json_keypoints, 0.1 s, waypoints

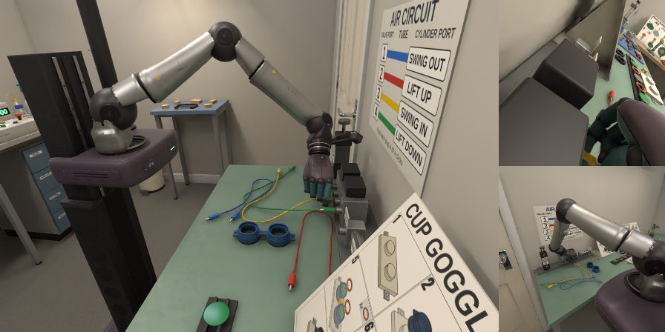R 622 17 39, 2 -19 -98, -1 -98 19, 0, tips 17 35 105, 19 57 107, 7 45 63, -10 42 56, -22 42 51. Base. Camera 585 -603 454, -23 87 -43, 97 22 -7
{"arm": {"points": [619.3, 40.1, 157.0, 622.3, 27.3, 37.3, 622.1, 7.4, 41.2], "thumb": [17.3, 35.5, 105.2], "index": [18.5, 56.9, 107.3], "middle": [6.7, 44.7, 63.1], "ring": [-10.0, 42.0, 56.0], "little": [-22.0, 42.1, 50.6]}, "base": [0.0, 0.0, 0.000]}

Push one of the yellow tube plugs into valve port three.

{"arm": {"points": [628.7, 42.1, 157.1, 632.0, 29.7, 37.3, 631.9, 9.5, 41.2], "thumb": [19.2, 48.3, 97.9], "index": [21.6, 43.3, 99.1], "ring": [-10.1, 42.1, 55.9], "little": [-21.5, 41.7, 50.6]}, "base": [-0.1, -0.4, 0.000]}
